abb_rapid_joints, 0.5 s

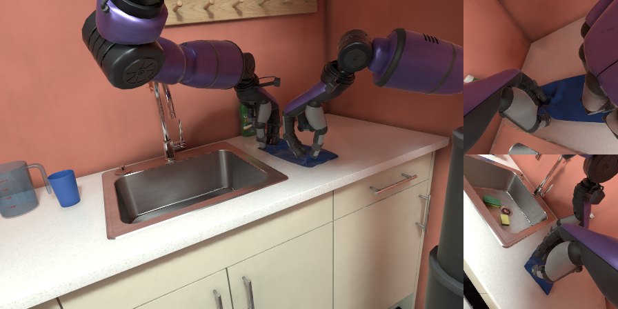R joints 5 11 -50 115 -13 -80 30, 519 -20 963, 3 -10 -99, 94 33 0, 22, tips 26 58 217, 42 106 219, 11 106 219, -17 71 116, -37 68 105. L joints 50 19 -75 80 48 -49 4, 743 -3 944, -1 6 -100, -58 81 6, 47, tips 26 -45 217, 41 -118 220, 11 -118 219, -17 -70 116, -37 -68 104. Torso joints 806. Camera -194 548 1306, 87 -36 -35, -42 -90 -12
T_ROB_R: MoveAbsJ [5.0,11.1,-50.0,114.7,-13.4,-80.0,30.4], vmax, fine, tool0;
T_ROB_R: g_MoveTo 22.0;
T_ROB_R: Set_thumb [26.5,58.0,217.5];
T_ROB_R: Set_index [41.5,106.1,219.4];
T_ROB_R: Set_middle [11.2,106.3,219.3];
T_ROB_R: Set_ring [-16.9,70.5,115.9];
T_ROB_R: Set_little [-37.4,68.0,104.5];
T_ROB_L: MoveAbsJ [49.6,19.1,-74.9,79.5,48.2,-49.2,4.1], vmax, fine, tool0;
T_ROB_L: g_MoveTo 46.6;
T_ROB_L: Set_thumb [26.1,-45.2,217.3];
T_ROB_L: Set_index [41.0,-118.0,219.6];
T_ROB_L: Set_middle [10.9,-118.0,219.4];
T_ROB_L: Set_ring [-17.4,-70.1,115.6];
T_ROB_L: Set_little [-37.2,-68.4,104.2];
Set_torso [805.9];

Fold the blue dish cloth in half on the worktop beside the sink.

T_ROB_R: MoveAbsJ [5.7,9.2,-49.5,121.4,-17.8,-92.3,41.3], vmax, fine, tool0;
T_ROB_R: Set_thumb [26.4,57.5,217.9];
T_ROB_R: Set_index [41.8,106.6,219.3];
T_ROB_R: Set_middle [11.2,106.2,219.3];
T_ROB_R: Set_ring [-17.0,70.6,116.1];
T_ROB_R: Set_little [-37.1,67.9,104.4];
T_ROB_L: MoveAbsJ [50.5,24.7,-72.1,90.9,45.2,-55.4,13.2], vmax, fine, tool0;
T_ROB_L: Set_thumb [26.1,-44.9,217.4];
T_ROB_L: Set_index [41.0,-118.1,219.6];
T_ROB_L: Set_middle [10.8,-118.7,219.3];
T_ROB_L: Set_ring [-17.5,-70.0,115.1];
T_ROB_L: Set_little [-36.7,-68.5,104.4];
